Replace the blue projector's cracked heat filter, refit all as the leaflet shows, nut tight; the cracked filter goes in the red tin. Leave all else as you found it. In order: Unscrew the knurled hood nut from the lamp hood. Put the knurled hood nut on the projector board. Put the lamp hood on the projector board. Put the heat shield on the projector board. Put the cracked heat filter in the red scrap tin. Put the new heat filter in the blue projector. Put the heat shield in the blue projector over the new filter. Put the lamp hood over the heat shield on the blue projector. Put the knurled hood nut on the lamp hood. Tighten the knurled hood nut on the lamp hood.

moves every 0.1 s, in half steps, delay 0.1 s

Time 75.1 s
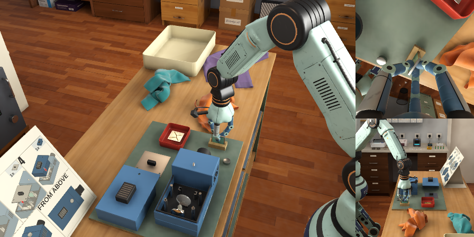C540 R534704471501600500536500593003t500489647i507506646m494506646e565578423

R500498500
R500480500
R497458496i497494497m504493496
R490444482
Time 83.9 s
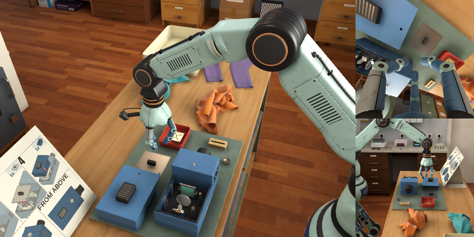C540 R480680442501600499537501593030t500477646i520511646m480512647e549578403

R471574540502498502500
R487586519
R497574505
R500556500
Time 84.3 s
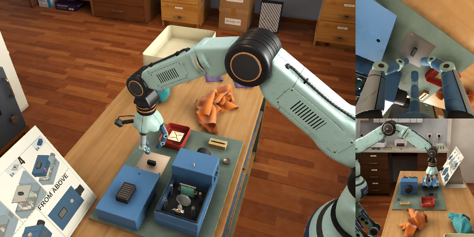C540 R474696450501600499536500593030t500477646i520511646m480512647e540592411

R500530498
hold
R502502500
hold
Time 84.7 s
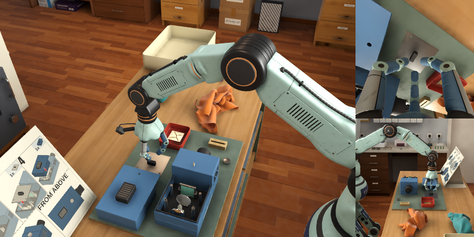C540 R474702450500600500536500593030t500477646i520511646m480512647e538596412

R500500500
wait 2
R500522500
R500544500
R498548500
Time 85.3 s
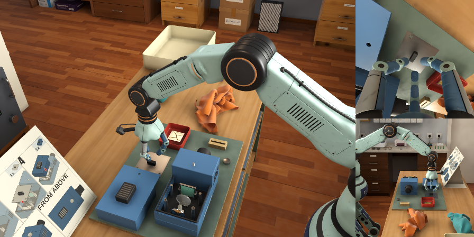C540 R474703450500600500536500593030t500477646i520511646m480512647e538596412

R498536500
R500522500
hold
hold
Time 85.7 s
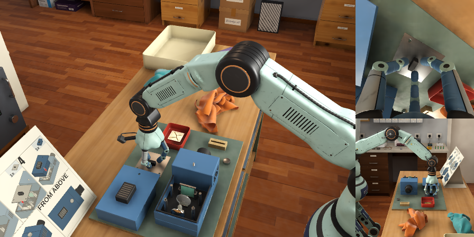C540 R474711450500600500536500593030t500477646i520511646m480512647e536601413

Rt500504500i496498500m504498500
hold
Rt500504500m504498500
Rt500504500i496498500m504497500
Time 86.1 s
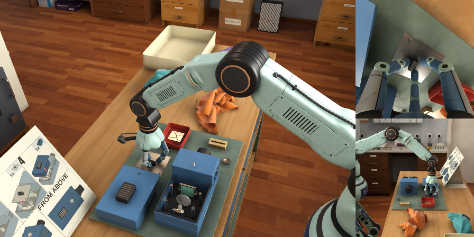C540 R474712450500600500536500593024t500480646i517510646m483510647e536601413

Rt500504500i496498500m504497500
Rt500504500i496498500m504497500
Rt500499500i496497500m501500500
Rt500502499i497498499m504498498
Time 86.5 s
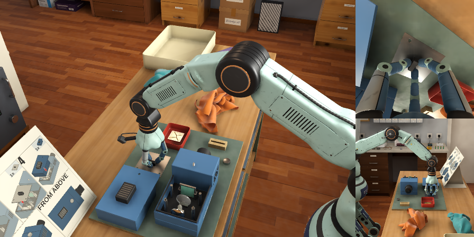C540 R474711450500600500536500593017t500483647i513508647m486508647e536601413

Rt500506497i494496496m507495496
Rt500508497i494496496m508494496
Rt500508497i495495497
Rm504495498
Ri498495498m502495498
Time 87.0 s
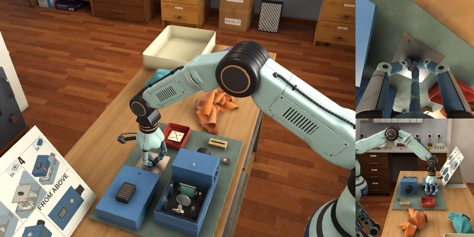C540 R474712450500600500536500593011t500483646i510507645m490507646e536601413

Rm502494498
hold
R500496500
R500476500
R500450500i499495498m501494498
R500422500
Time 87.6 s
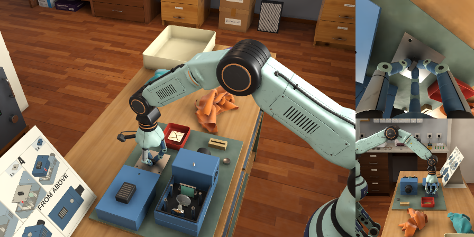C540 R474708450500600500536500593011t500483647i510507645m490507646e536600413

R500404500
R501396496i500494499
R507400486
R520418459
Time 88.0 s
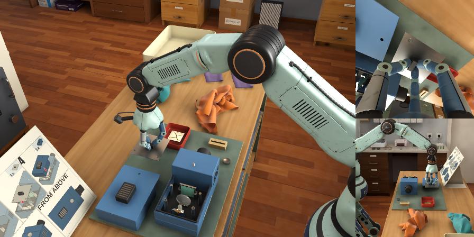C540 R475687449500600500536500593011t500483647i510506645m490506645e541590410

R534444432i495497497m505496497
R542470414
R547490407
R548498405
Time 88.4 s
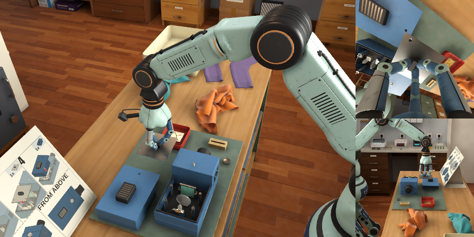C540 R482677434499600500536500593010t500483647i509507645m491507645e550576401

R548498405
R547498405
R547500407i498495499
R546508411
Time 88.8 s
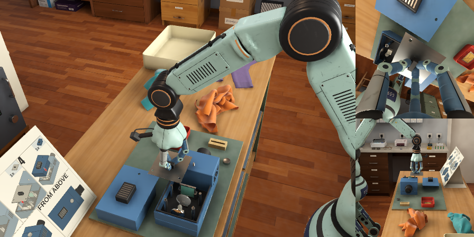C540 R493677413499600501536500593010t500483647i508507644m491507645e559566391

R541518419
R525532450t500507497i497496498
R510540480
R502530498
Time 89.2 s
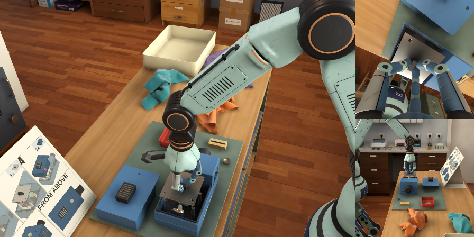C540 R500683399500600500536500593010t500483647i508507645m492507645e563562385

R500512500
hold
hold
hold
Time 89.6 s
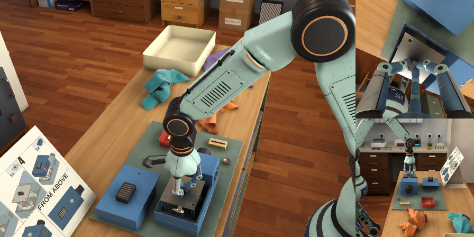C540 R500685399500600500536500593010t500483647i508507645m492507645e561563386

R500502502498500500500
R502506502496500503500
R502510502495500503500
R502510502495500503500
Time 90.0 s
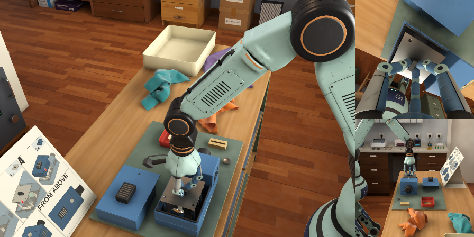C540 R500686399499600498536502593010t500483647i508507645m492507645e561563386

R500508502
R500510500
R500510500
R502510500
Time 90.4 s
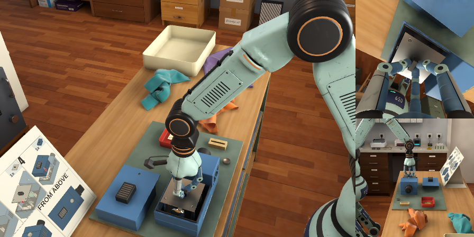C540 R500689399498600496536504593010t500483647i508507645m492507645e560564387

R502506500
R500502500
R500502500
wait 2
R500500500t500505497i498497498m502497498
R500498500t500502499i499499499m501499499
Rt500499500i501501500m499501500
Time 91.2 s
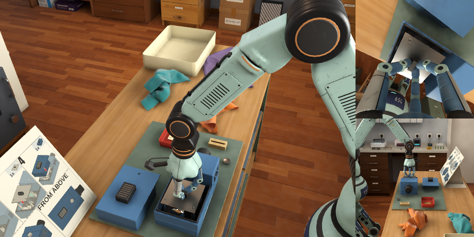C540 R500690399498600496536504593009t500483647i508507645m492507645e560564387

R500498500t500497500i503502500m497502500
Rt500495500i505502500m495502500
Rt500495500i509503501m491503501
Rt500498500i508502502m492502502
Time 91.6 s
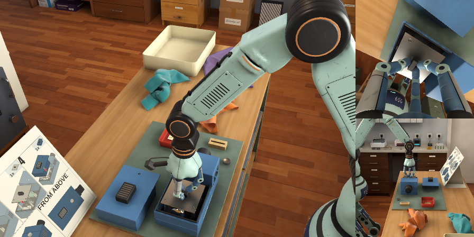C540 R501689399498600496536504593015t500480647i510509644m490509644e560564387

R500488500502500500500
R498466500504500497500i503501501
R492456502505486497500t500490500i511506501m489506501
R478460504504458497500t500484500i515508500m485508500
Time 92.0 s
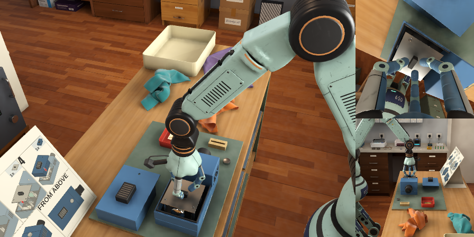C540 R500686399499600497536503593026t500478647i518511646m482511646e561563386

R467476507502436498500
R461490510502426500500
R459498510500420500500
R459500510500420500500
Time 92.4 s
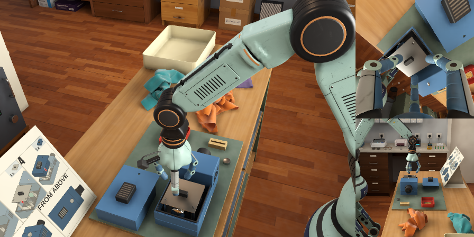C540 R494680401500600500494500600057t500462647i531518646m468518646e560564386

R459500510500420500500
R459502510500420500500
R459502510500420500500
R459500510498420500500
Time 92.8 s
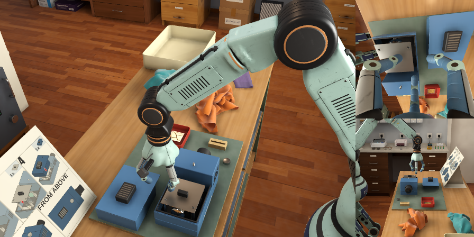C540 R485680403501600500438500579059t500462647i532519646m467519646e554568387

R461500508498420500500
R459500510500420500500
R459502510500418500500
R459502510500418502500
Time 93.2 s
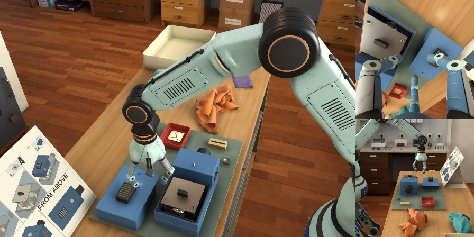C540 R477680405501600500404501530059t500462647i532519646m467519646e548573388

R461500510500422502500
R459500510500422500500
R459500510500420500500
R459502508498420500500
